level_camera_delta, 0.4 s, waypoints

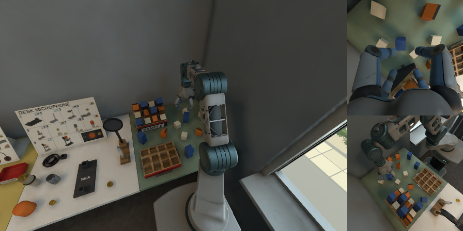R 76 593 680, 0 100 -1, -83 -1 -56, 69, tips 0 -42 158, 46 0 158, 0 46 158, -46 0 158. Base. Camera 780, 0 72 70, 100 0 0

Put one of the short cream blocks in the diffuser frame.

R526611606502487500487t500505500i491500500m500491500r509500500
